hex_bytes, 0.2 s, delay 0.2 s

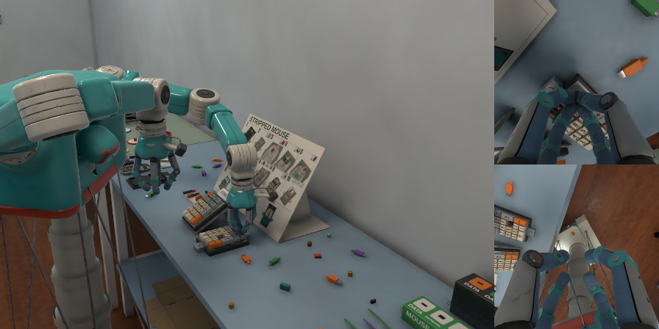R -204 440 980, 1 100 -1, -99 1 -12, 29, tips 0 -21 123, 22 0 123, 0 21 123, -21 0 123. L -10 649 1159, 1 100 -1, 53 -1 -85, 6, tips 0 10 123, 12 0 123, 0 -10 123, -10 0 123. Base. Camera 702, 0 37 93, 100 -1 0

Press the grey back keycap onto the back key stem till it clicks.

800800800800800800C4F8008008008008008008008008008008008007FC7FE8248037FC83AFA88008868588BA80087C80073188A72E800886800800800
